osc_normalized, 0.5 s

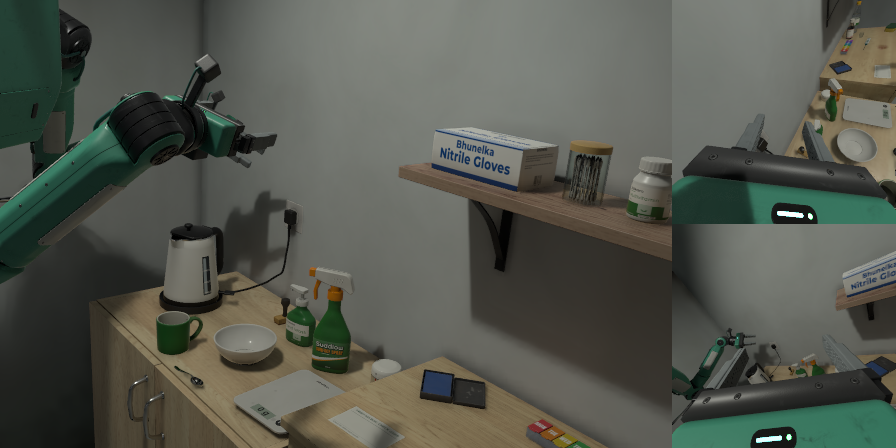R 630 -107 617, 18 98 -7, 94 -19 -28, 110. L 430 518 436, 89 -1 -45, -20 -90 -38, 57. Camera 1009 -1068 779, -21 93 -29, 97 24 7

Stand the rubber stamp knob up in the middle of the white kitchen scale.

[0.001, -0.003, 0.000, 0.000, 0.000, 0.000, -1.00, 0.095, -0.058, -0.753, -0.125, 0.408, 0.365, -0.03]
